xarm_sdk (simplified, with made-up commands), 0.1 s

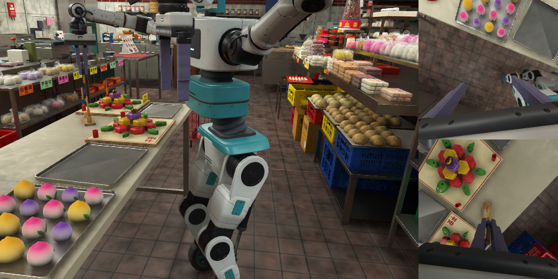R 499 -464 251, 0 -1 -100, 100 3 0, 13. L 325 407 324, 0 0 -100, 0 -100 0, 128. Base. Camera 535 1126 467, -36 -87 -34, -92 38 2
right.set_servo_cartesian([498.6, -463.8, 251.4, 179.8, 0.7, 91.9])
right.set_gripper_position(86)
left.set_servo_cartesian([325.3, 407.3, 323.5, -180.0, -0.1, 0.1])
left.set_gripper_position(850)
base.move(0.0, 0.0, 0.0)

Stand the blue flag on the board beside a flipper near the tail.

right.set_servo_cartesian([495.4, -401.6, 235.2, 179.9, 0.1, 85.9])
right.set_gripper_position(63)
left.set_servo_cartesian([325.6, 407.1, 323.4, -180.0, -0.1, 0.1])
base.move(-0.1, 0.0, 0.0)
